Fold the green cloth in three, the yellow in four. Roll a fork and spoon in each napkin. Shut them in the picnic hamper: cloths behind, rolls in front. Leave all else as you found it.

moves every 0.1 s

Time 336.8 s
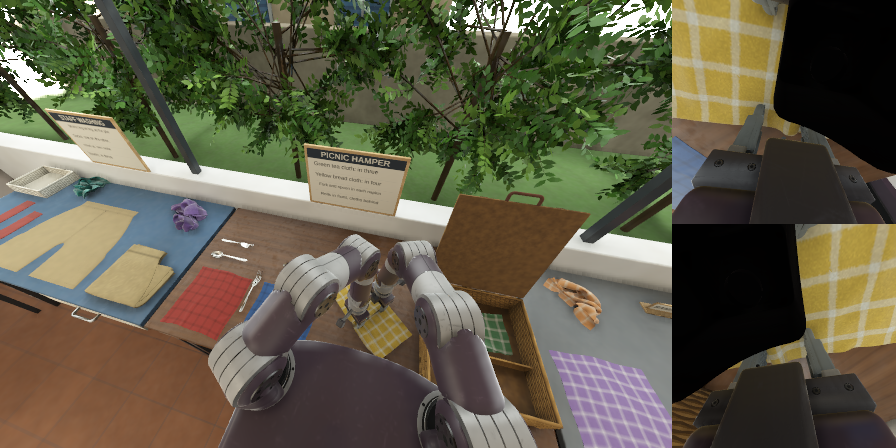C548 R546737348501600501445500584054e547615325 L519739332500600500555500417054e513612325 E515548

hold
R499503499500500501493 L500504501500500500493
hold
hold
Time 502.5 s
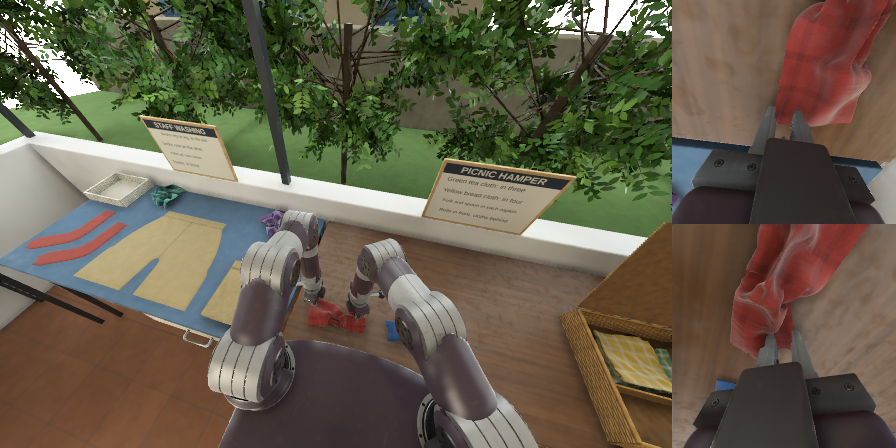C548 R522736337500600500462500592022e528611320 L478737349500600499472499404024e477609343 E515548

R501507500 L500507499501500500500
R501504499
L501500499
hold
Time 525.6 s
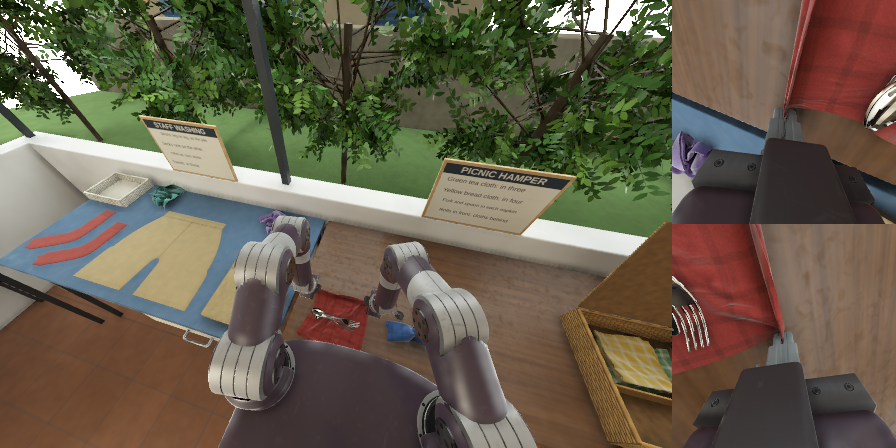C548 R537734347494593537530466589002e541612320 L475736365506593537472537411006e471612342 E515548

R505504510503500500500 L503503512504499500500
R504503507502500500500 L503502509503500500500
R503501505502500500500 L502501506
R503500503 L501500504
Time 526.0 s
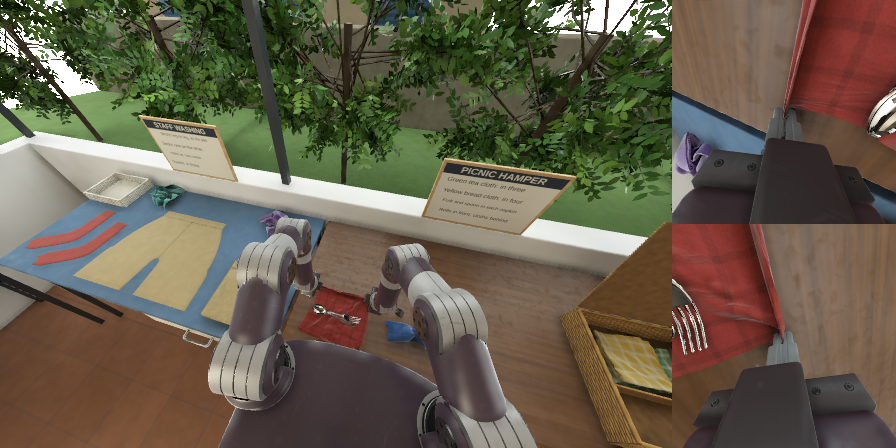C548 R538735350494592540529463588002e542614320 L476737369507592539473540412006e472614342 E515548

L500499502
hold
hold
R501500498500500500510 L500500500501500500505
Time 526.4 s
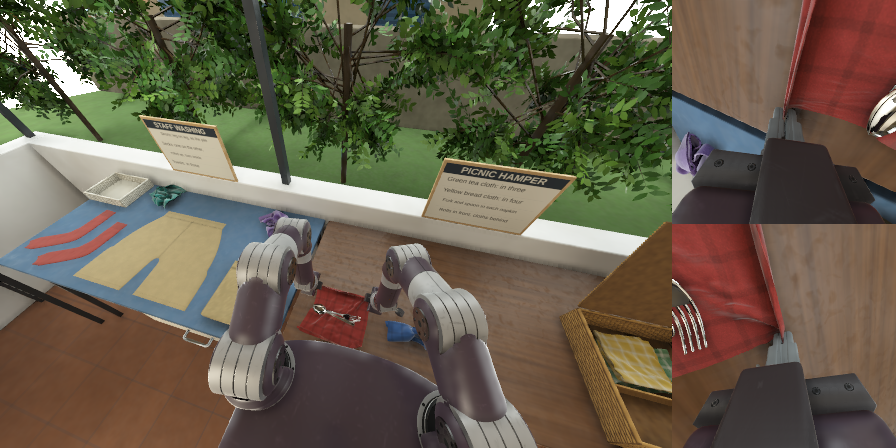C548 R538735351494591540529463588005e543614321 L476737369507592539473540412007e472614342 E515548

R501499498500500500509 L500499500
R501498499501500500503 L500499499500500501504
R500496499500500500500 L500496498
R500494498498500499506 L500494498498500501504
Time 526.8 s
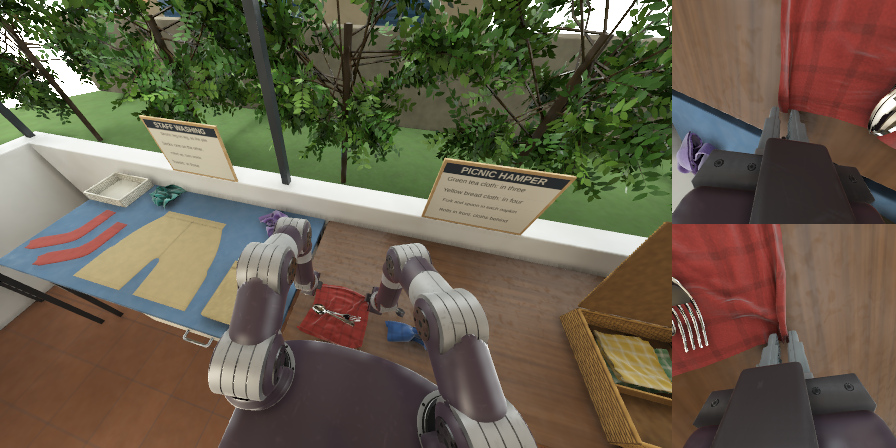C548 R538734350494592540529464588019e543614321 L476736369506592539472540412019e472614342 E515548

R499489497497500499500 L500489497497500500500
R498485496495500500515 L499484495495500500515
R493484487490500500500 L500483484491500501500
R487485475485500499514 L502484470485500502512
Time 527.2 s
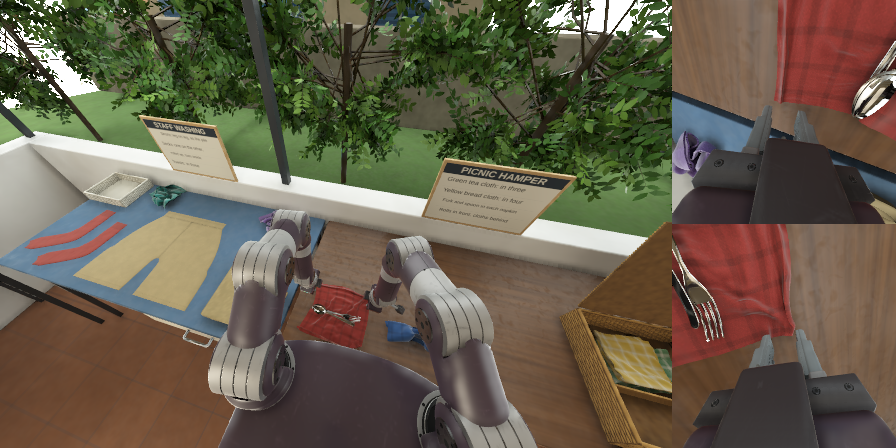C548 R537729347495595530529473592047e541607320 L476730365506595530472530409046e472607342 E515548

R482490467484500498500 L502490461483500503500
R481497462484500498500 L501497458484500503500
R482505462485500498500 L500505459485500503500
R484510466486500498514 L500510464486500502512
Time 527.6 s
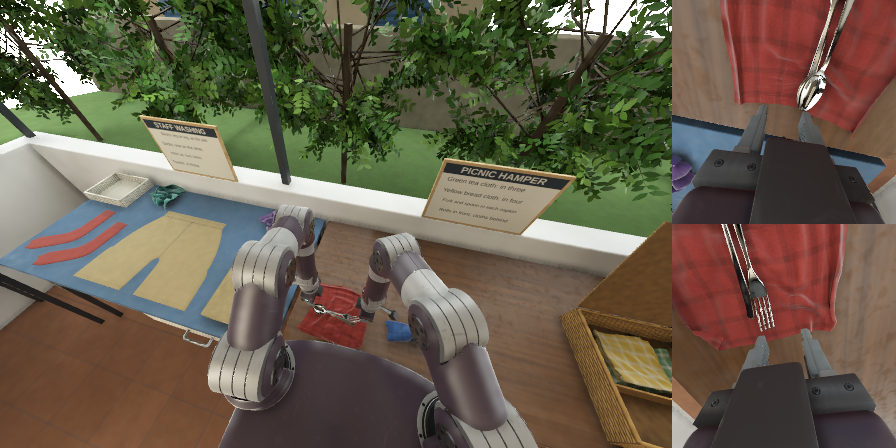C548 R529729332498600508529493595061e534602319 L476730349502600508472508404058e475602341 E515548

R489513477490500498500 L500512475490500501500
R494512489494500499500 L500512487494500501500
R498511496 L501511495
R500510498 L501509498
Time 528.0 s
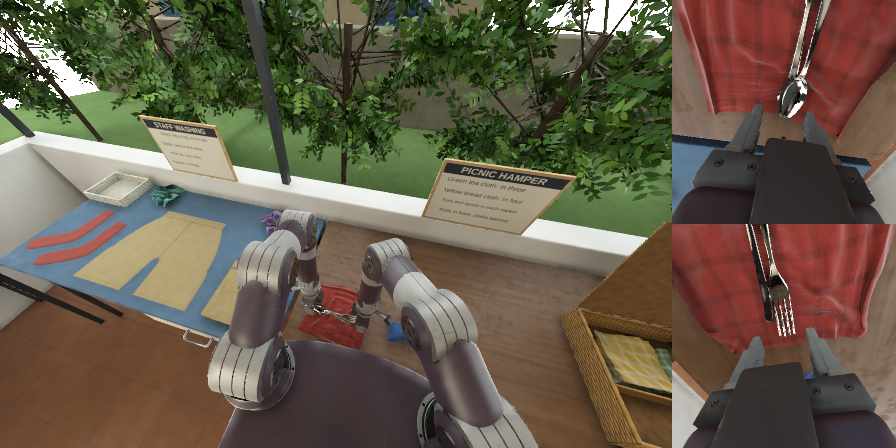C548 R527734327500600500529500596062e530607318 L476735344501600500472500404058e476607342 E515548

R500507499 L501507498
R500504499 L501504499
R500502500 L500502499
hold
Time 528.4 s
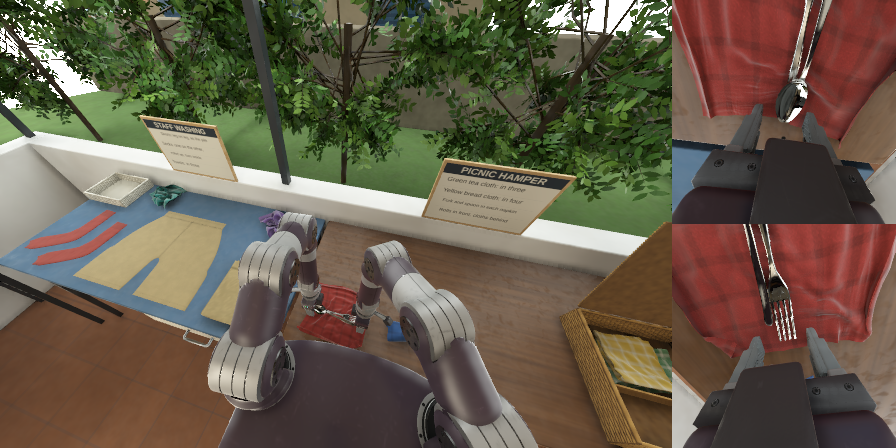C548 R527736328500600500529500596062e529610319 L476737344501600500472500404058e476609342 E515548

hold
hold
R501502499 L502502499
R501505498 L503504499
R500505498 L502504499
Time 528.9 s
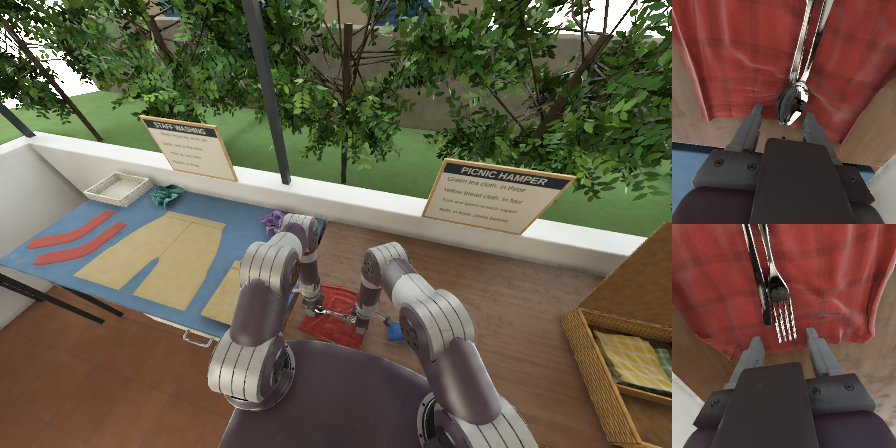C548 R527737327500600500529500596062e530611319 L477739344501600500472500404058e477611342 E515548

R500503499 L500503499500500500504
R501501500 L498502500
R502501499 L496501500500500500505
R503500499 L493501501
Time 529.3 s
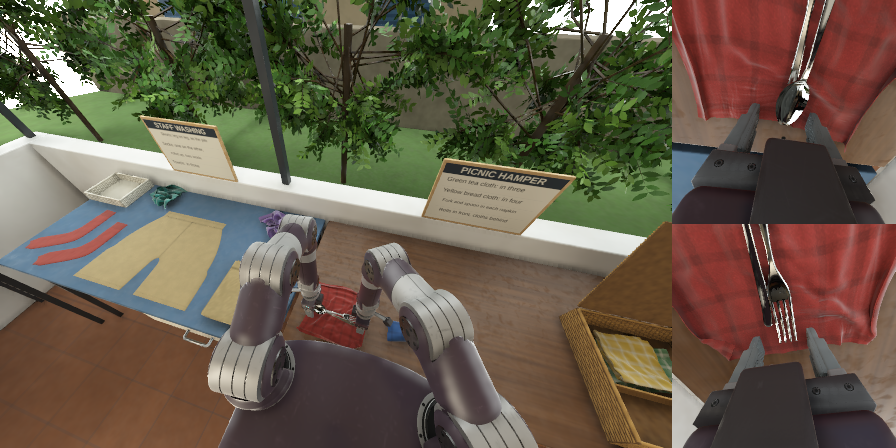C548 R527738328500600500529500596062e530612319 L476739344501600500471500404067e476611343 E515548

R504500498 L492501501500500500505
R504501498 L492501502
R504501498 L492501502500500500504
R505500497 L492501501
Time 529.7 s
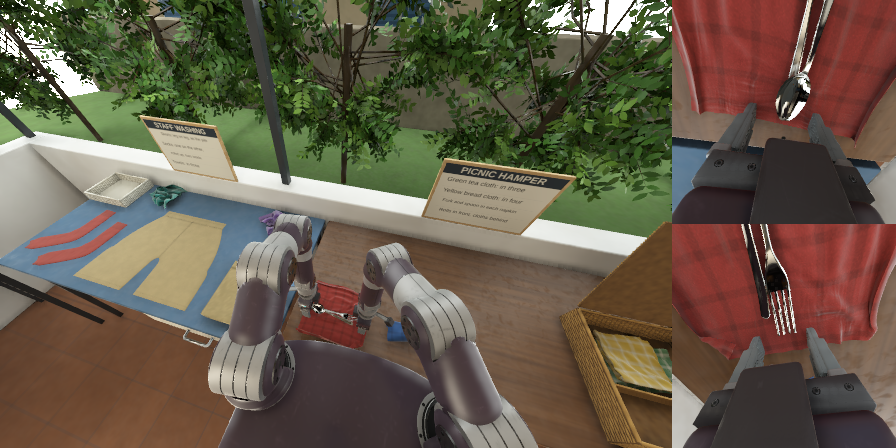C548 R528738328500600500529500596062e531612319 L473739345501600499471500404076e473611343 E515548

R505500497 L493501500
R504500498 L495501500
R503501498 L496501501
hold
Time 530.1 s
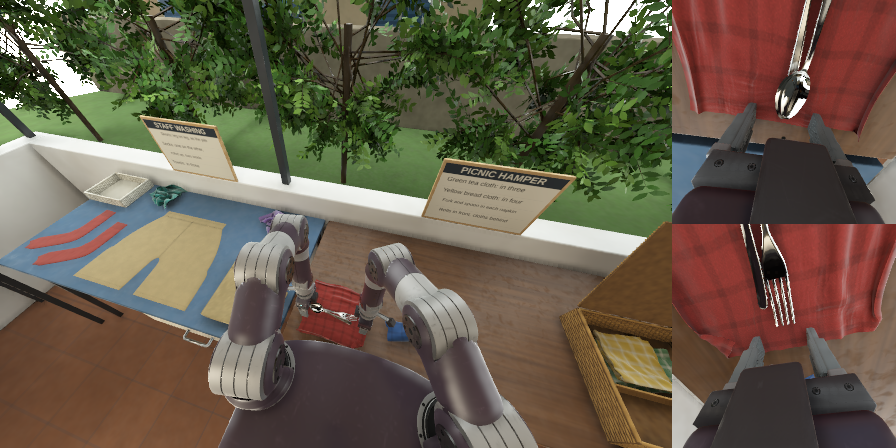C548 R530738327500600500529500596062e532612319 L471739346501600499471500404076e470611344 E515548

hold
hold
R501499498e502500496
R501497498
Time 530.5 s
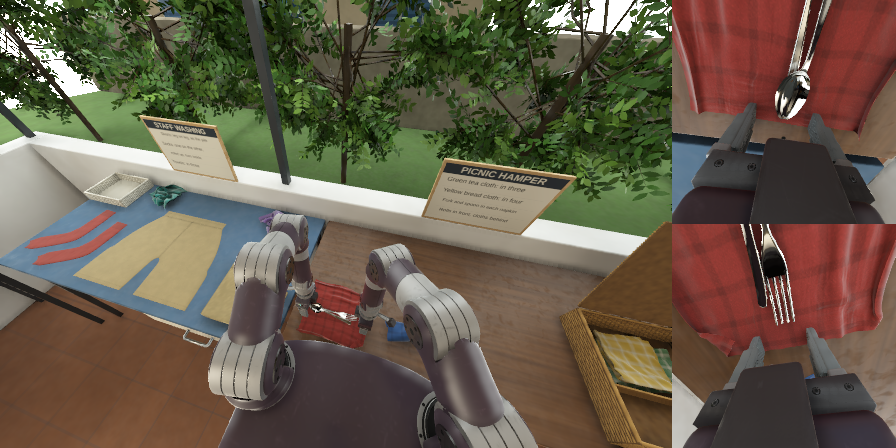C548 R530737327500600500529500596062e532612318 L471739346501600499471500404076e470611343 E515548

R500494499
R496493500
R483494504
R470496507
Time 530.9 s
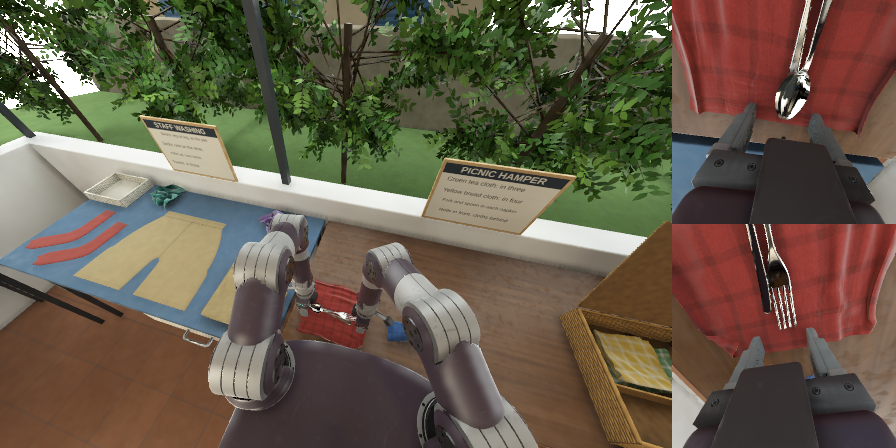C548 R525735328500600500529500596062e530610317 L470739346501600499471500404076e470611343 E515548

R465498509
R466500509
R474502507
R482504504500499501492 L500501499
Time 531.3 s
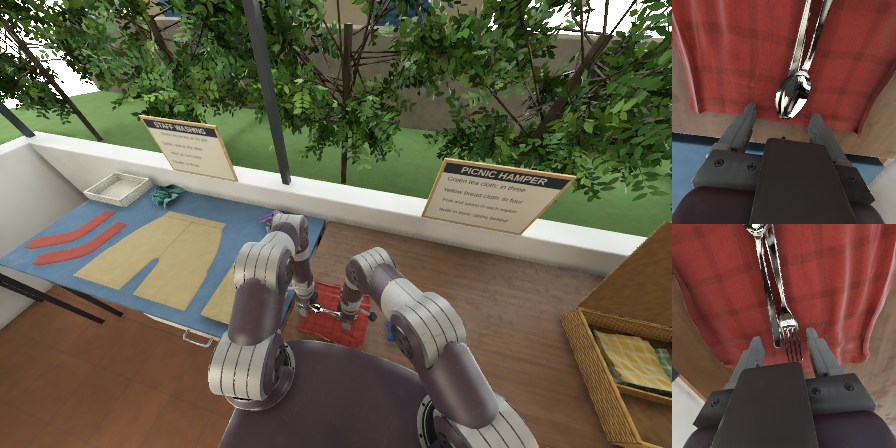C548 R513736332501600500529499596059e521611315 L471739346501600499471500404076e470611343 E515548

R489503502
R494502501
R498501500
hold
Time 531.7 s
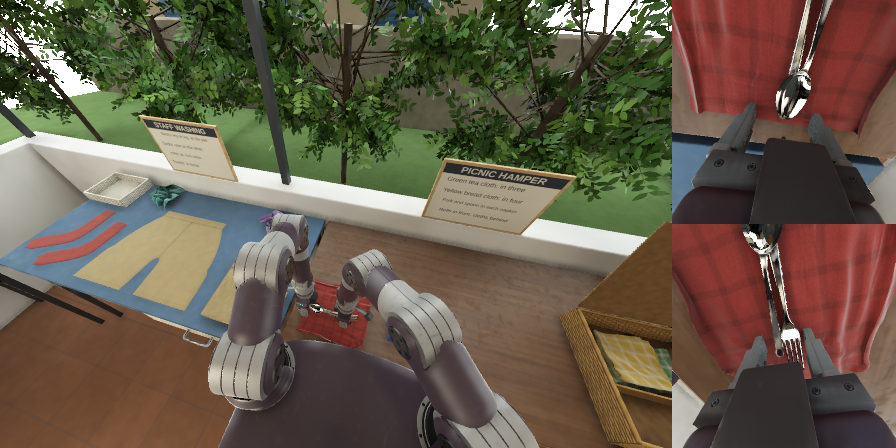C548 R510737332500600500528500596054e519613314 L471739346501600499471500404076e470611343 E515548

hold
hold
R500499500500501500497
R500499500500501500496
R500499499500500500500
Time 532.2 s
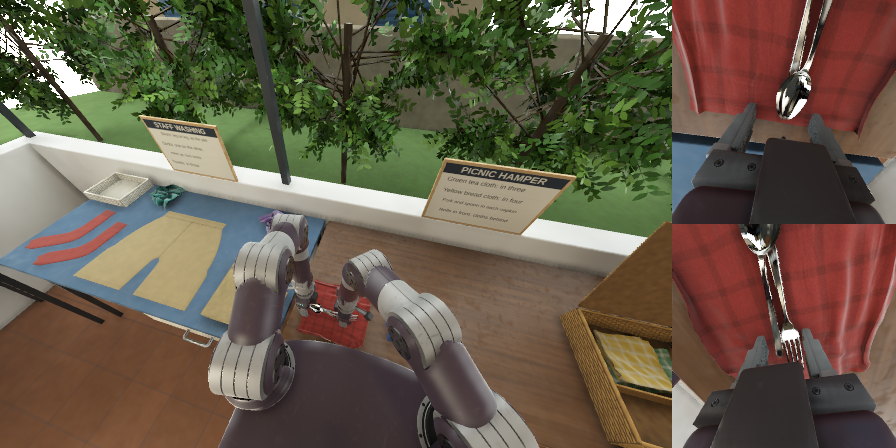C548 R510737332500600500529500596050e519613314 L471739346501600499471500404076e470611343 E515548

R501499499500499500497
hold
R500500499500500500497
R500500499
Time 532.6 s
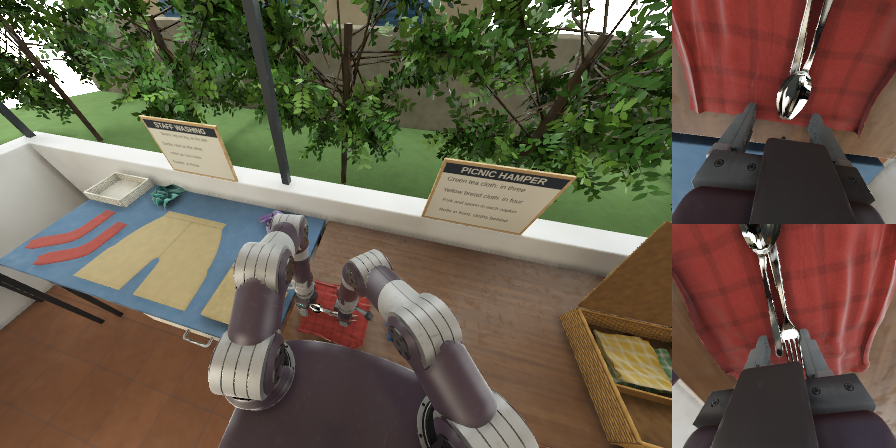C548 R510737332500600500528500596044e519613314 L470739346501600499471500404076e470611343 E515548

R500499499500500500497
hold
R501499499500500500497
hold
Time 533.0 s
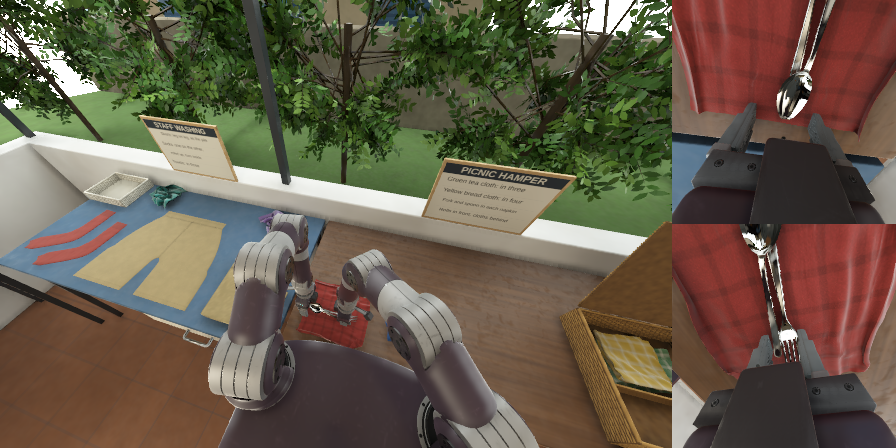C548 R510737332500600500528500596038e519613314 L471739346501600499471500404076e470611343 E515548

R500500499500500500497
hold
R500499499500500500497
hold
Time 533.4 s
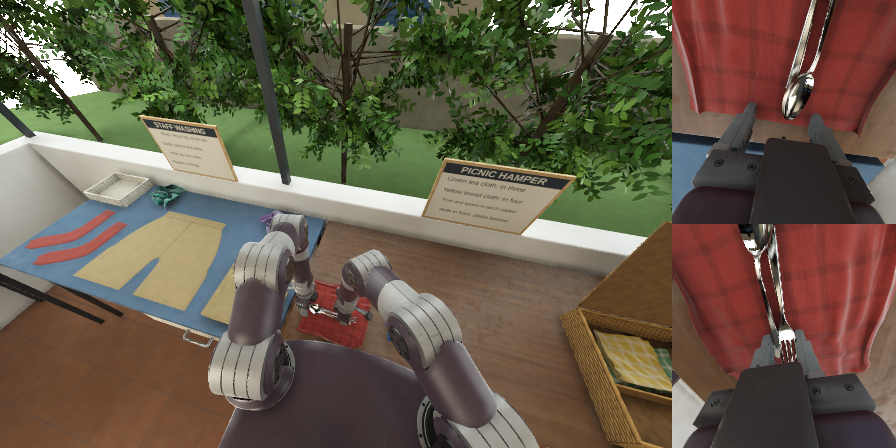C548 R510737332500600500528500596032e519613314 L471739346501600499471500404076e470611343 E515548

hold
hold
hold
hold
R501500500500500500497
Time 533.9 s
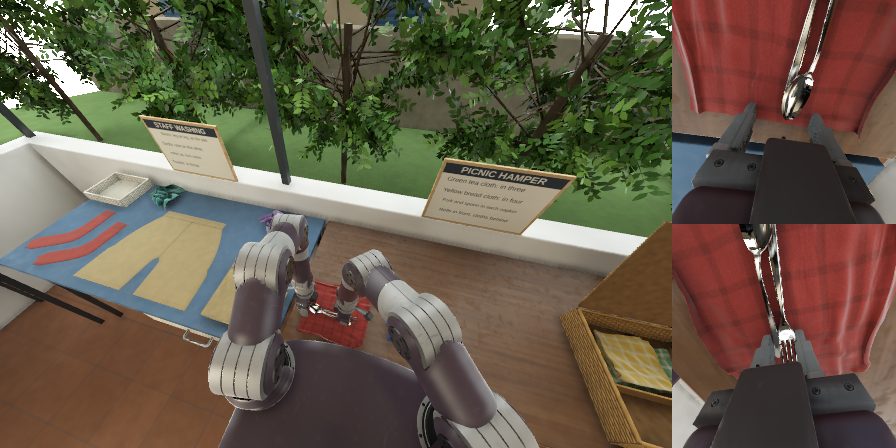C548 R510737332500600500528500596032e519613314 L471739346501600499471500404076e470611343 E515548

hold
hold
R500499499
hold
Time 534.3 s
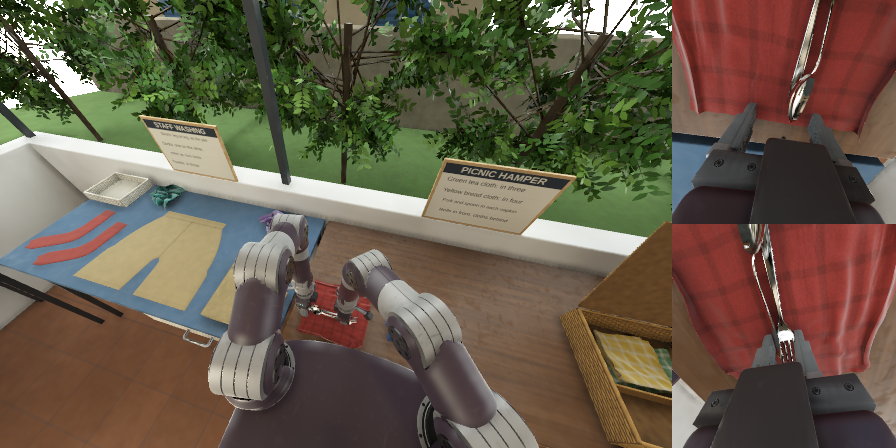C548 R510737332500600500528500596029e519613315 L470739346501600499471500404076e470611343 E515548

hold
R500499499500500500497
R500499499500500500496
hold
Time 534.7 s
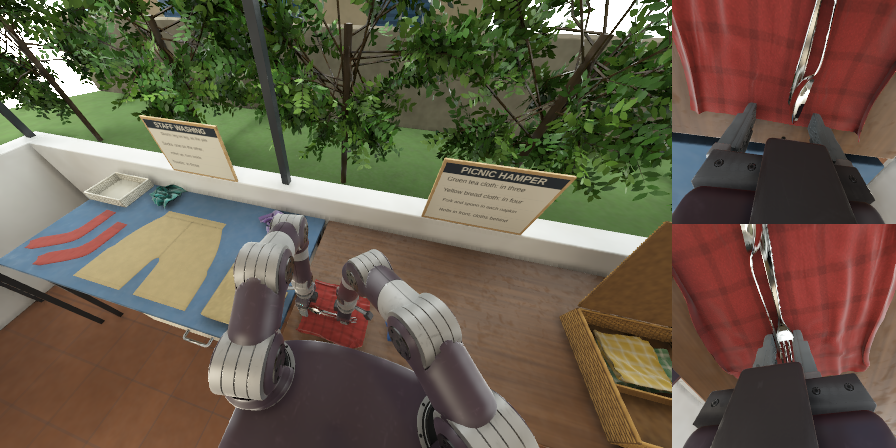C548 R510737332500600500528500596027e519613315 L470739346501600499471500404076e470611343 E515548

hold
hold
hold
R501501499
R502501499
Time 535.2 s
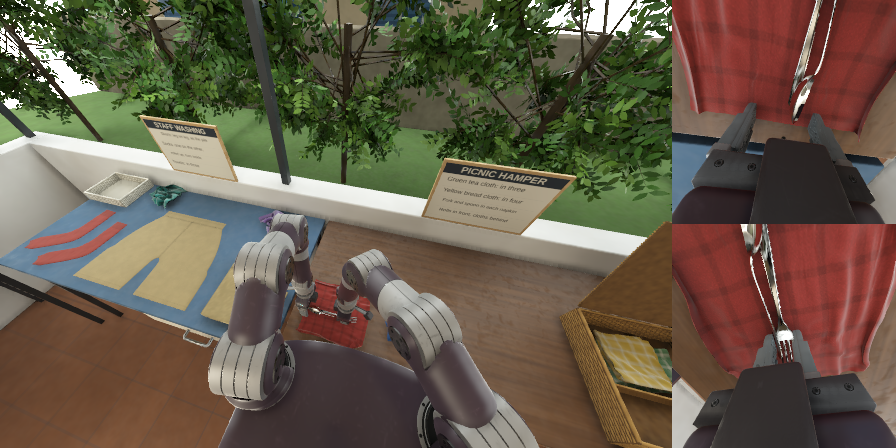C548 R510736332500600500528500596026e519613315 L471739346501600499471500404076e470611343 E515548

R504501498
R507501498
R508500497501500500497
R508500496500500500496
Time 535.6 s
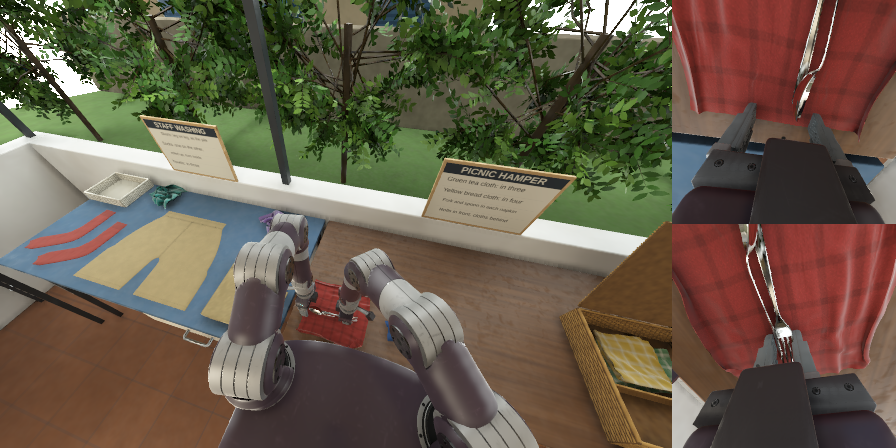C548 R512737332500600500528500596024e521613315 L471739346501600499471500404076e470611343 E515548

R508501496500500500500
R507501497
R506501497
hold
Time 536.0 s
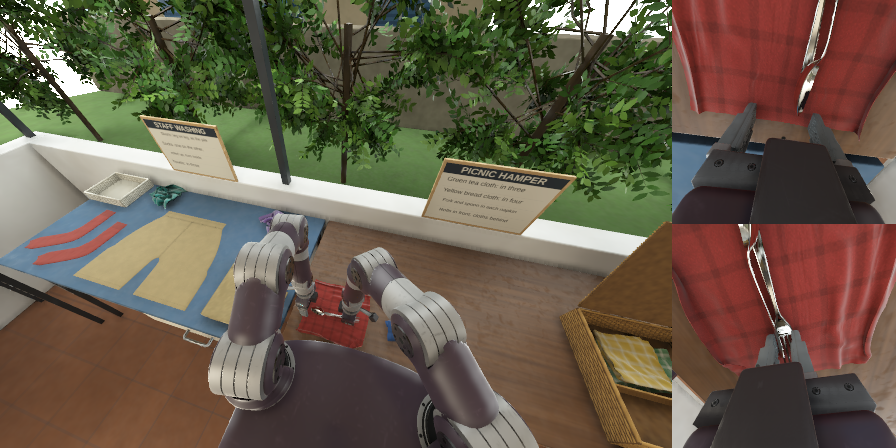C548 R515736331500600500528500596022e522612315 L471739346501600499471500404076e470611343 E515548

hold
hold
hold
hold
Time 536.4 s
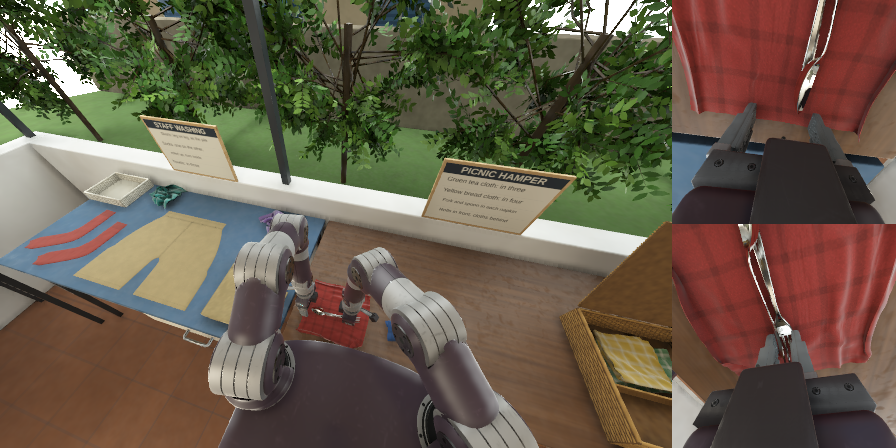C548 R515736331500600500528500596022e522612315 L471739346501600499471500404076e470611343 E515548

R501500499500500500505
R501500499500500500513
R501500499
R501500499500500500508
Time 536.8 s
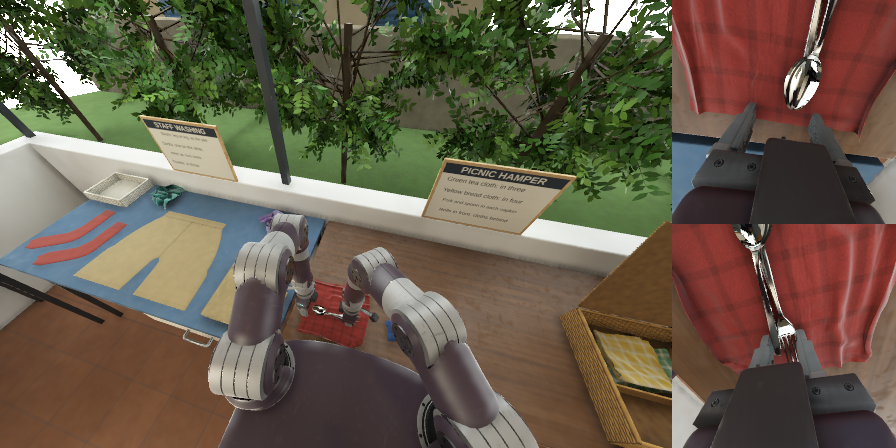C548 R515736331500600500528500596035e522612315 L471739346501600499471500404076e470611343 E515548

hold
hold
R500499499
hold
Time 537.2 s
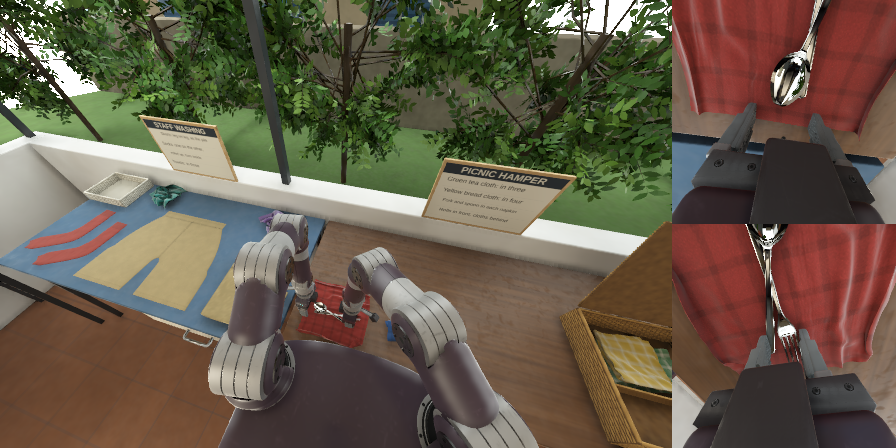C548 R515737331500600500528500596043e522612315 L470739346501600499471500404076e470611343 E515548

hold
R500497499 L500498499
R500494499 L500495499500500500495
R500489499 L500489498
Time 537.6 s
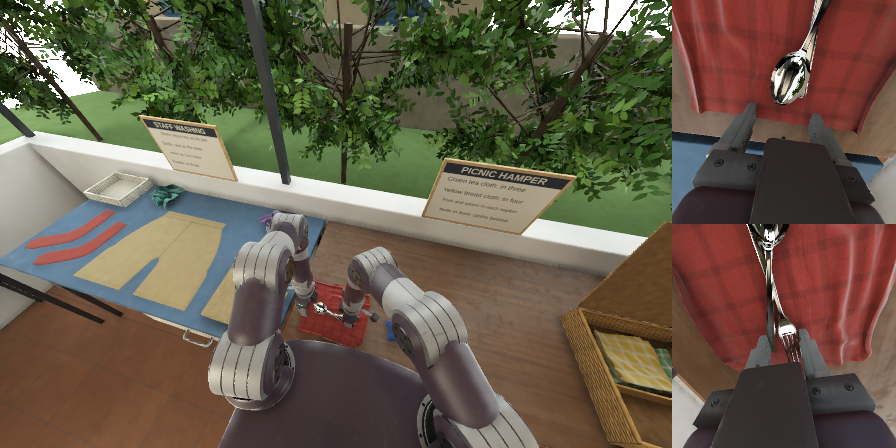C548 R515736331500600500528500596043e522611315 L470738346501600499471500404074e470610343 E515548

R501485497500500500496 L500484496501500500478
R505481489 L499479489
R508480479500500500495 L498478478500500500483
R511485465 L496483465
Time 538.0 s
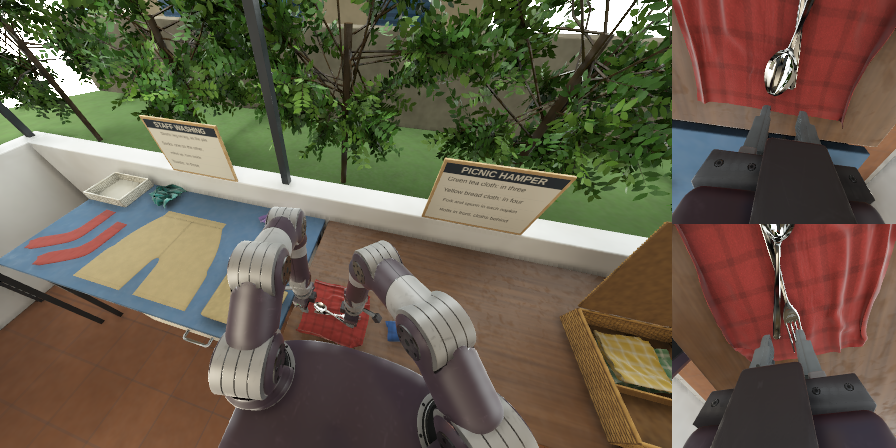C548 R517728326500600500528500596034e522603314 L470730341501600500471500404035e470603341 E515548

R512493456 L494492455
R511501458 L493500457
R508506466500500500497 L494505465500500500491
R505507476e492508500 L496506475e498508497
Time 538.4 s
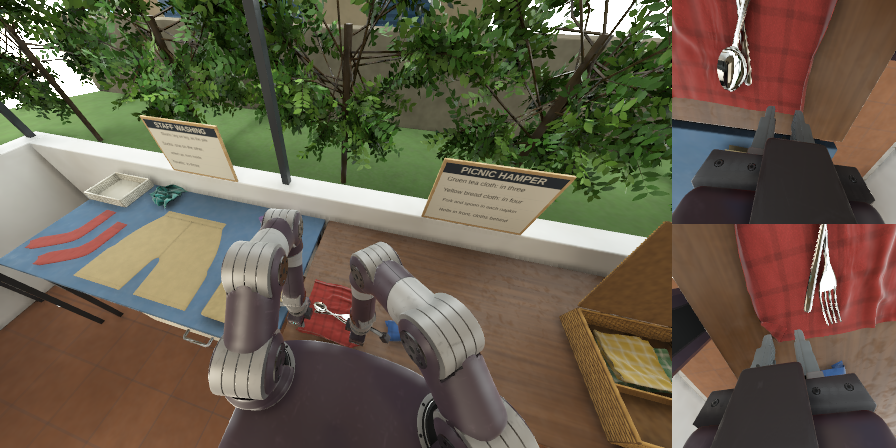C548 R521728311500600501528500596031e521602311 L467729325501600500471501404026e468603339 E515548

R503505484 L497505483
R502503492 L499503491
hold
hold
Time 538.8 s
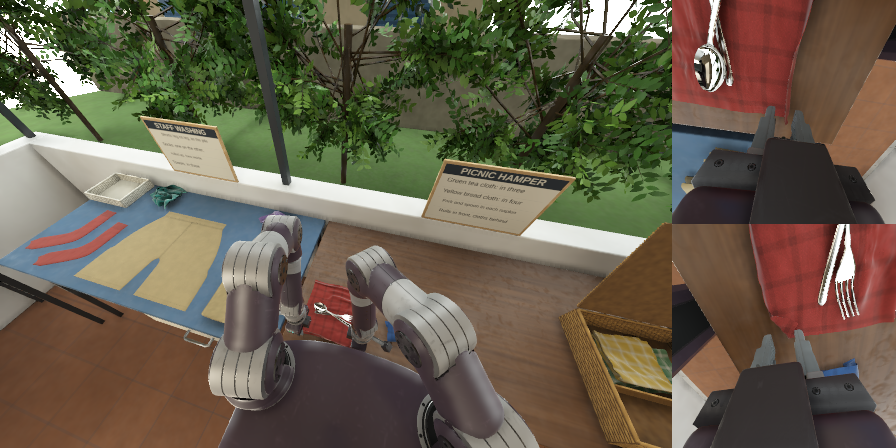C548 R521731306500600500528500596031e519605311 L466732320501600500471500404026e468607338 E515548

hold
R499504499 L501504499e501506505
R497509499 L501509498
R497512499 L501512498
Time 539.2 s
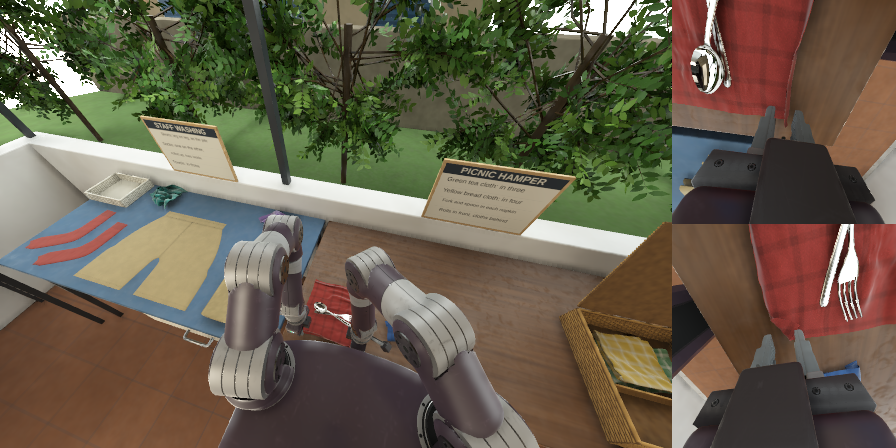C548 R521732306500600500528500596031e518606311 L466733320501600500471500404026e468609340 E515548

R497512500 L500511499
R498511499500500500500 L500510499
R500509499 L501508499
R501506499 L501506499
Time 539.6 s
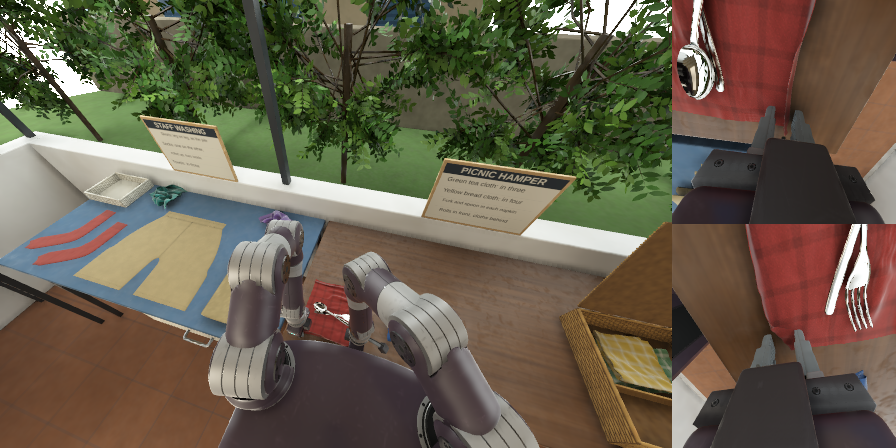C548 R520737307500600500528500596031e518611310 L467738320501600500471500404026e468613340 E515548

R501504499 L501504499
R500502499
hold
hold
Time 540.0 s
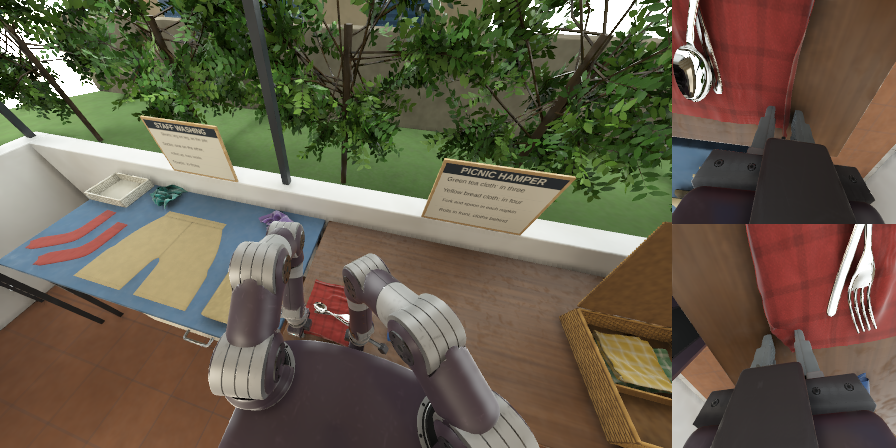C548 R520738307500600500528500596031e517612311 L467739321501600500471500404026e468614340 E515548

hold
hold
L500501499
R501500499500500500494 L500501499500500500496
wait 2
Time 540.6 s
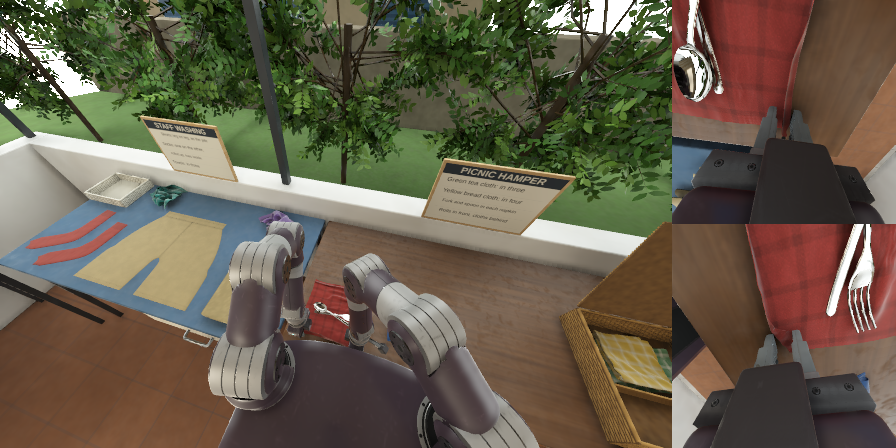C548 R520738307500600500528500596025e517612311 L466739321501600500471501404022e468614340 E515548

R500501499
hold
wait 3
R500500499500500500493 L500500499499500500494
hold
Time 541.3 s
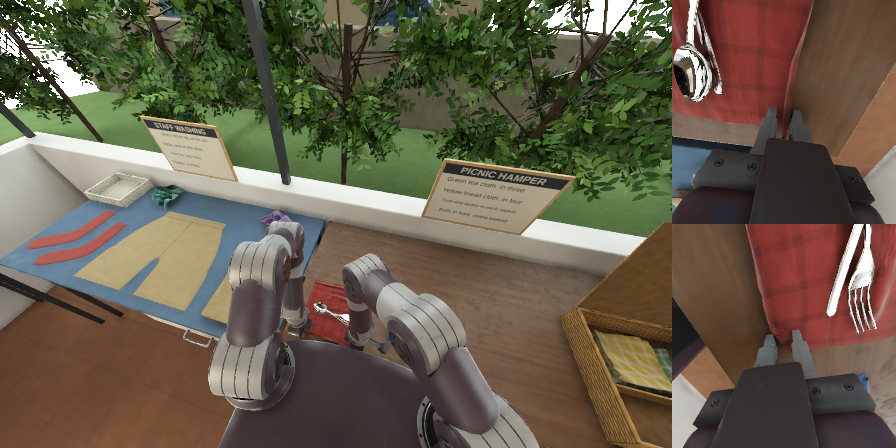C548 R520738307500600501529499596023e517612311 L466739321501600500471500404016e468614340 E515548

hold
hold
hold
R501501499500500500494 L501501498500500500496
hold
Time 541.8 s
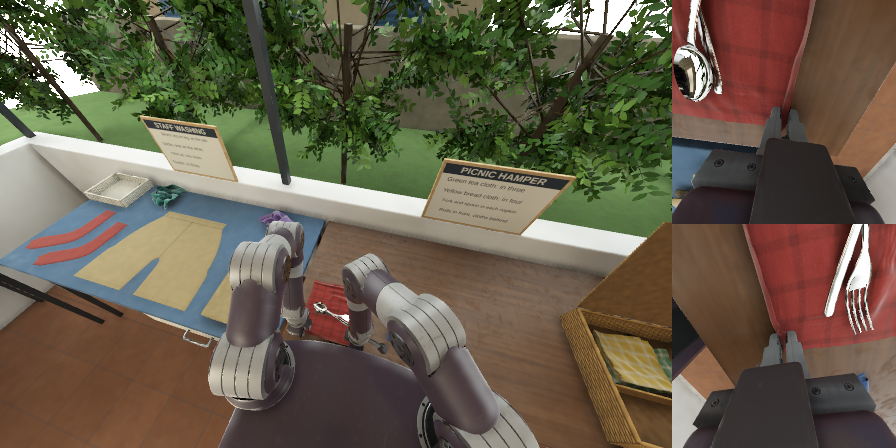C548 R520738307500600501528499596012e517612310 L466739321501600500471500404012e468614340 E515548

hold
L500501499
R501501499499500500494 L500501499500500500494
R501500499499500500494 L500501499500500500494
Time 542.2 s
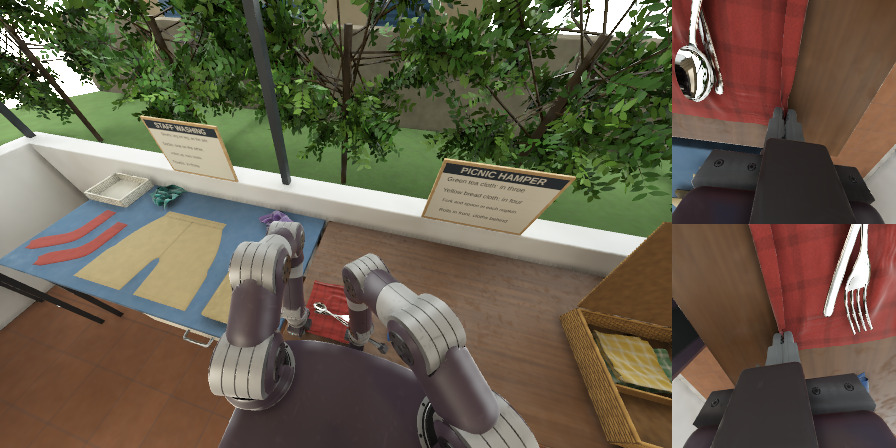C548 R520738307500600500528500596003e517612311 L466739321501600500471500404007e468614340 E515548

hold
hold
hold
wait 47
R501499499 L500499499
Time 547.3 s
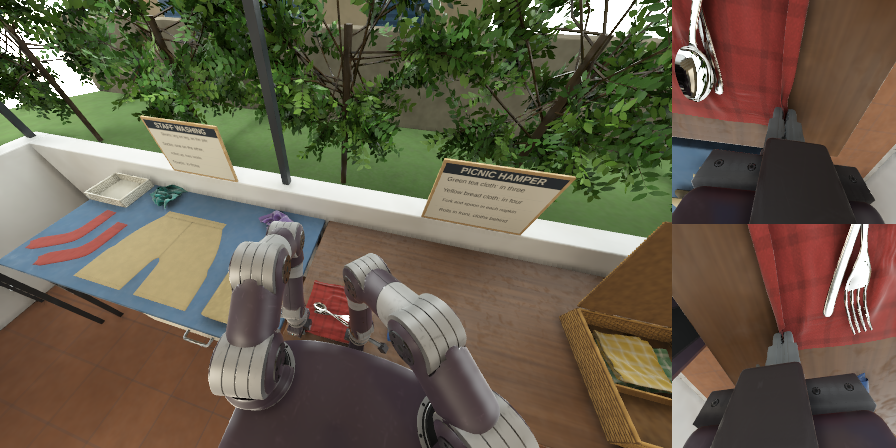C548 R520738307500600500528500596003e517612311 L466739321501600500471500404007e468614340 E515548

R501497499 L500498499
R501494499 L500495500
R501491500 L500491502
R502487502 L501486503
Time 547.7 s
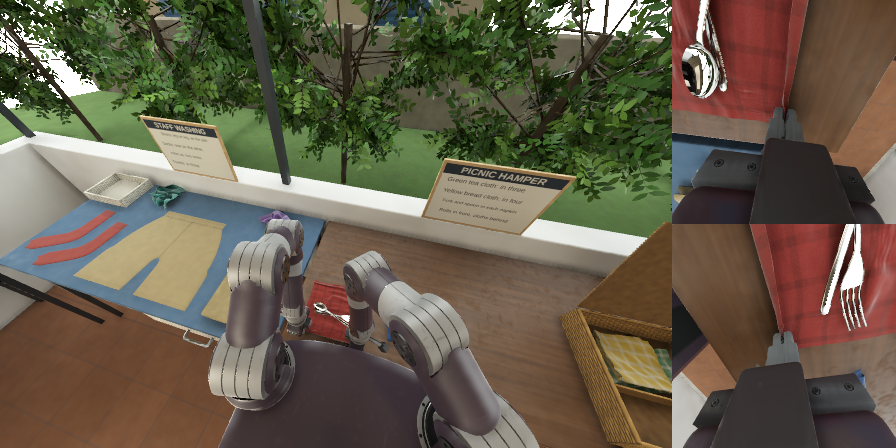C548 R520735307500600500528500596002e518609310 L466737321501600500471500404006e468612340 E515548

R503483504 L502482505
R504479507 L504480508
R504478510 L505478512
R504478514 L505478516
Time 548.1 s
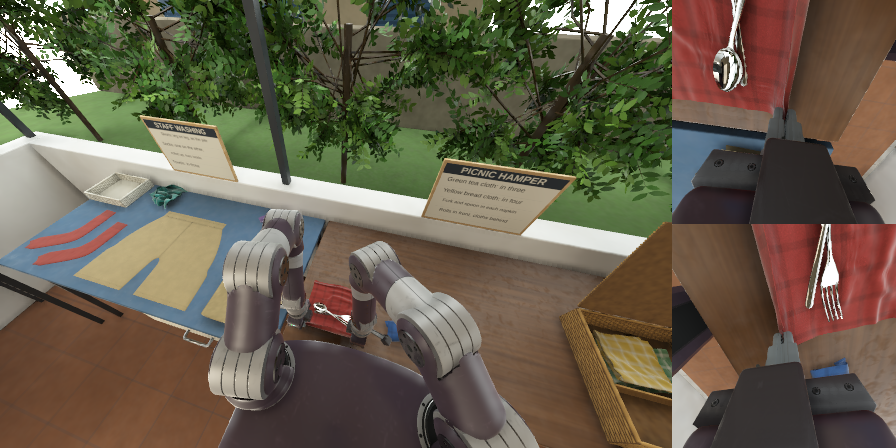C548 R521727311500600500528500596002e520601311 L468728326501600500471500404006e469603340 E515548

R505480517 L506480519
R506486519 L507486522
R507492520 L508492523
R507497522 L508496525
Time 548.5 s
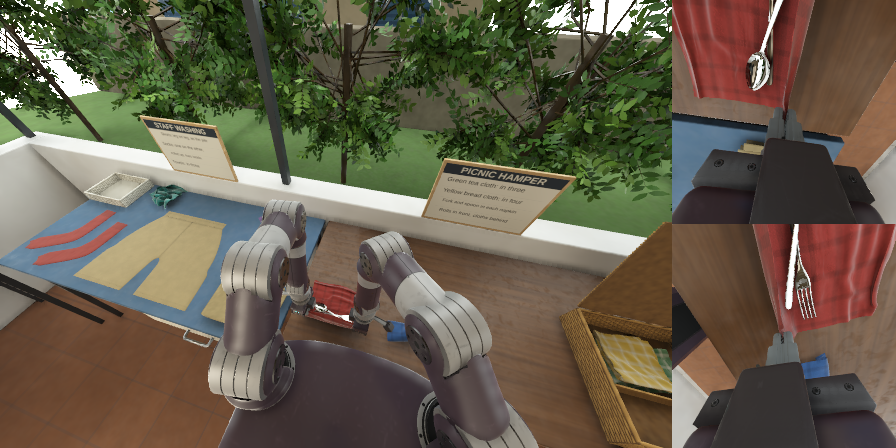C548 R524721320500600500528500596002e525595313 L470723335501600500471500404006e471596340 E515548

R508500523 L509499526
R507504521 L508504525
R506507518 L507507523
R506512517 L507511520
